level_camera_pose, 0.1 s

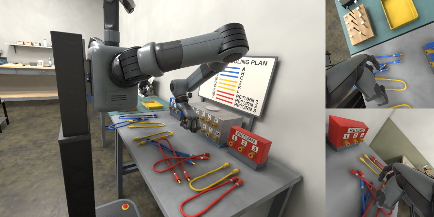R 147 323 694, -6 100 -3, 56 1 -83, 13, tips 17 26 107, 26 67 109, 6 44 75, -13 40 67. L -82 263 1152, 48 71 -51, 56 -70 -45, 30, tips 17 -15 108, 27 -78 109, 6 -44 75, -13 -40 67. Base. Camera 1279, 2 30 95, 100 -8 0
R537581424494600497556501417013t500500500i500500500m500500500r500500500 L480566538548571449556430455030t500500500i500500500m500500500r500500500 B500500500

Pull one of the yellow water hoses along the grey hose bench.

R536581431494600497567502426013m500499500 L483564537545564438544423453030
